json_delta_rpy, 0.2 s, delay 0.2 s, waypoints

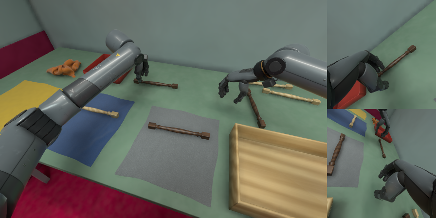R 598 -235 99, -1 1 -100, 68 74 0, 38, tips 17 19 123, 26 74 124, 6 74 125, -15 74 121. L 739 135 88, 0 -1 -100, -97 24 0, 38, tips 17 -19 124, 26 -74 125, 6 -74 124, -15 -74 121. Base. Head 3 46. Camera 131 4 496, 70 3 -72, 5 -100 0

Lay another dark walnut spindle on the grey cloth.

{"right": {"position": {"x": 9.6, "y": -28.8, "z": -6.9}, "rotation": {"roll": -0.3, "pitch": 0.0, "yaw": 8.0}, "thumb": {"thumb_x": 0.1, "thumb_y": -0.1, "thumb_z": 0.0}, "index": {"index_x": -0.3, "index_y": 0.0, "index_z": 0.0}, "middle": {"middle_x": 0.0, "middle_y": -0.5, "middle_z": -0.1}, "ring": {"ring_x": 0.3, "ring_y": -0.6, "ring_z": -0.1}}, "left": {"position": {"x": 10.7, "y": -11.6, "z": -4.8}, "rotation": {"roll": -0.1, "pitch": -0.3, "yaw": 0.1}, "thumb": {"thumb_x": 0.1, "thumb_y": 0.3, "thumb_z": 0.0}, "index": {"index_x": 0.1, "index_y": -0.1, "index_z": 0.0}, "middle": {"middle_x": 0.0, "middle_y": 0.5, "middle_z": -0.1}, "ring": {"ring_x": -0.2, "ring_y": 0.0, "ring_z": 0.0}}}
